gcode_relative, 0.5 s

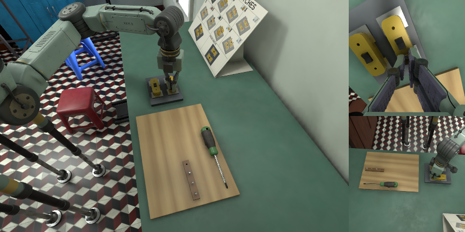R 688 154 55, 0 0 -100, 96 -29 0, 6. Camera 650 -358 552, 5 58 -81, 99 -11 -2

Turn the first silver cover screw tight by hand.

G91 G1 X-0.5 Y0.1 Z0.3 A0.0 B-0.1 C-1.7 S21.0
